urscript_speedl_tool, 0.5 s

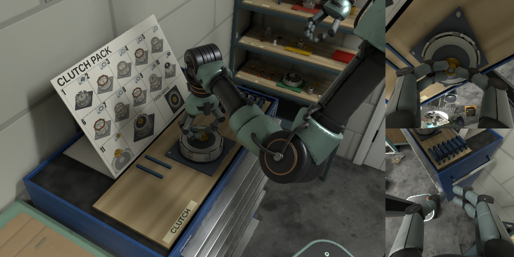R 404 587 1112, -62 71 -34, -48 0 88, 12, tips 0 -15 145, 12 14 147, -12 14 146. L 26 688 742, 0 100 0, 94 0 35, 11, tips 0 18 130, 12 -11 131, -12 -10 131. Base. Camera 757, 0 67 74, 100 -1 0

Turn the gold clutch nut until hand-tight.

speedl(in_tool([0.000, 0.000, 0.000, 0.00, 0.00, 0.00]), a=5) # right
rq_move(231) # right
set_thumb([0.000, 0.000, 0.000]) # right
set_index([0.000, 0.000, 0.000]) # right
set_middle([0.000, 0.000, 0.000]) # right
speedl(in_tool([0.005, 0.001, 0.000, 0.00, -0.01, 2.12]), a=5) # left
rq_move(255) # left
set_thumb([0.000, 0.000, 0.000]) # left
set_index([0.000, 0.000, 0.000]) # left
set_middle([0.000, 0.000, 0.000]) # left
set_base([0.000, 0.000, 0.000])
